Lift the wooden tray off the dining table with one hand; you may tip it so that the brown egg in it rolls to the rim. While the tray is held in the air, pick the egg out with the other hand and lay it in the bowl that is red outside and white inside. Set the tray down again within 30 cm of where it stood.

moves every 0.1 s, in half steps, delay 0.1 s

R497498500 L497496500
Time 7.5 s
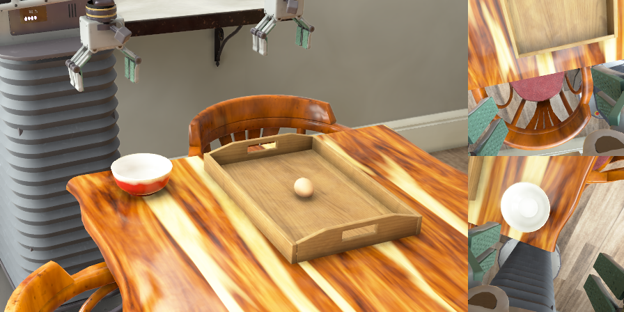C525 R431646650500600500413500452112e332601635 L530646713500600501412500452112e515602812

L497498500500498500500
L496502499500492500494
L494508498500484500500
L493514495500474500495
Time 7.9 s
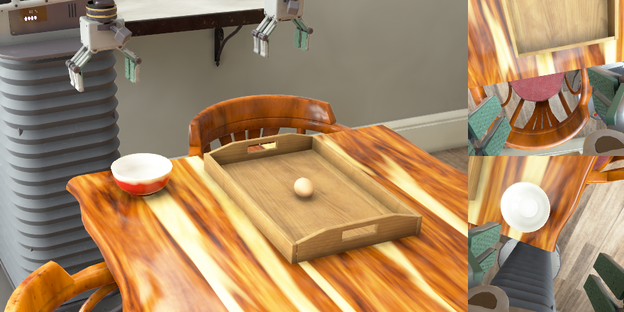C525 R431646650500600500413500452112e332601635 L530647713500600501415500447106e515602812

L493520495500468500500
L493524493500464500496
L493524493498462499500
L493522493498462499495
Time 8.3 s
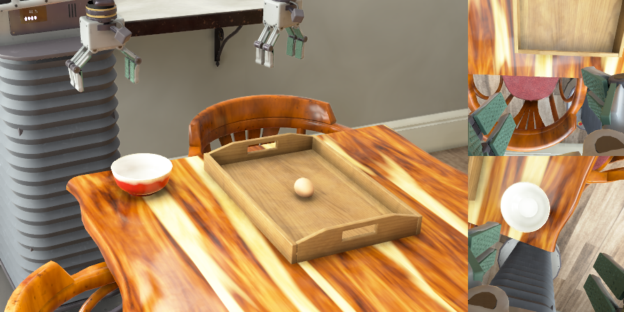C525 R431646650500600500412500452112e332601635 L529651711500600501429500430096e515603811

L492524494500462500500
L493524493500462500496
L493524493500462500500
L493522493500462500495
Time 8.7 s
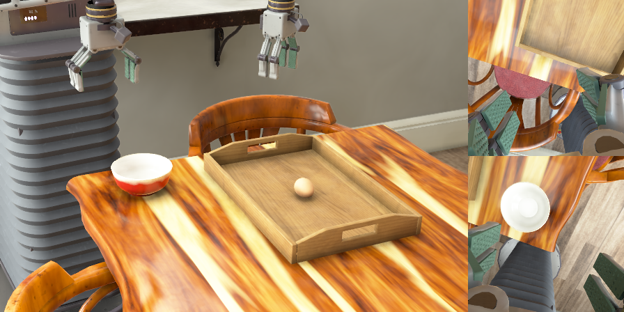C525 R431646650500600500412500452112e332601635 L528657710500600500451500413087e516603810

L493522493500460500500
L493524495498460499496
L493524495498462499500
L492524494500462500495
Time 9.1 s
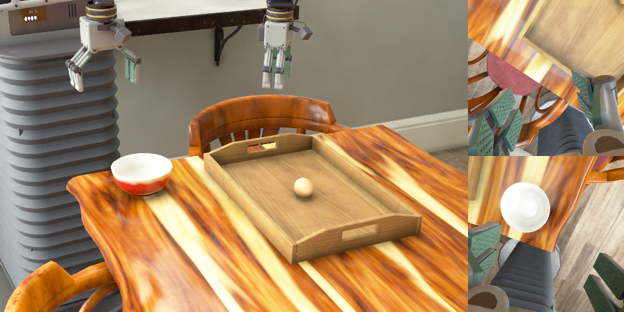C525 R431646650500600500412500452112e332601635 L527664708500600500481500402077e516604809

L493524493500462500500e503492485
L494524491500462500496e504492483
L493522493498462499500e503494485
L492522494498462499496
